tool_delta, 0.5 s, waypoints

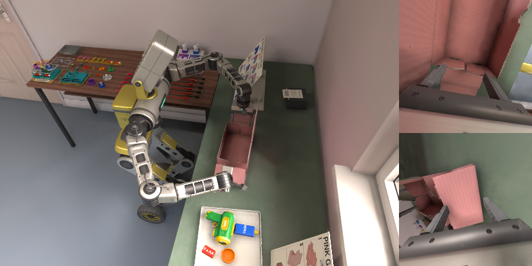R 83 1117 707, 16 79 59, -21 61 -77, 80. L 175 1086 1031, -2 99 -11, -97 1 26, 86. Base. Camera 1942, -4 75 66, 100 5 0

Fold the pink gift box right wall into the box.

R502498504503500500501 L496499521499499500501 B500500500
